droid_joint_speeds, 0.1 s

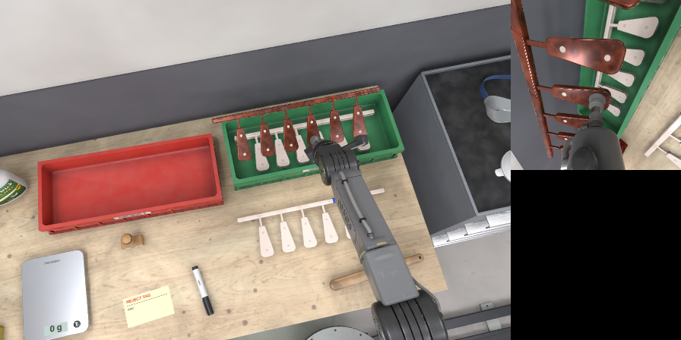R joints -21 36 -14 82 8 22 -113, 725 124 175, 66 6 -75, -65 -47 -60, 0. Torso joints 515. Base. Camera 325 318 1170, 32 -3 -95, -10 -100 0

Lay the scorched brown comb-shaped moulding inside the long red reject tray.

[-0.04, 0.00, -0.03, 0.01, -0.02, 0.00, 0.04, 1.00, 0.000, -0.009, 0.022, 0.00]
